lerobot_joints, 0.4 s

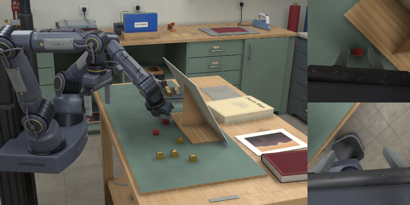R joints 1 -5 -4 90 -20 93 14, 341 -351 1093, -1 0 -100, -35 -94 0, 110. L joints -39 58 -5 70 -48 77 116, 553 13 899, 28 51 -81, 87 -49 0, 40. Torso joints 435. Base. Camera 636 -1588 1587, -8 93 -36, 100 9 0
{"right_j1.pos": 1.3, "right_j2.pos": -5.0, "right_j3.pos": -3.7, "right_j4.pos": 90.2, "right_j5.pos": -20.1, "right_j6.pos": 93.0, "right_j7.pos": 14.1, "right_grip.pos": 100, "left_j1.pos": -39.3, "left_j2.pos": 58.1, "left_j3.pos": -5.4, "left_j4.pos": 70.0, "left_j5.pos": -48.4, "left_j6.pos": 77.0, "left_j7.pos": 116.0, "left_grip.pos": 36, "t1.pos": 434.6, "forward.pos": 0.0, "left.pos": 0.0, "turn_left.pos": 0.0}

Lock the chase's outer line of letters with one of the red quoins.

{"right_j1.pos": 1.3, "right_j2.pos": -5.0, "right_j3.pos": -3.7, "right_j4.pos": 90.2, "right_j5.pos": -20.1, "right_j6.pos": 93.0, "right_j7.pos": 14.1, "right_grip.pos": 100, "left_j1.pos": -39.2, "left_j2.pos": 58.0, "left_j3.pos": -5.4, "left_j4.pos": 70.4, "left_j5.pos": -48.5, "left_j6.pos": 76.8, "left_j7.pos": 115.9, "left_grip.pos": 0, "t1.pos": 434.6, "forward.pos": 0.0, "left.pos": 0.1, "turn_left.pos": 0.0}
